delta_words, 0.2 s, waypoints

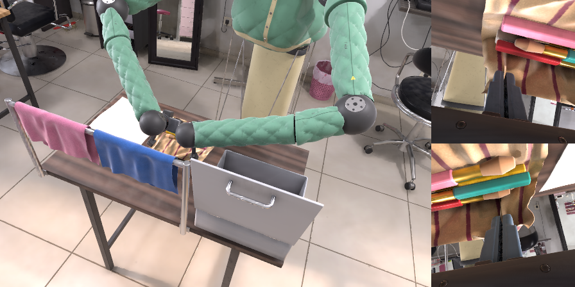R -85 818 958, 29 59 75, -94 1 35, 2. L 38 818 911, 28 59 75, -94 0 35, 2. Camera 1653, 7 69 72, 100 -10 0

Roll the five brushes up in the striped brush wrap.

R left 3 down 10 near 8 tipaway 2 tipright 1 open 2 L left 3 down 10 near 8 tipaway 2 open 2
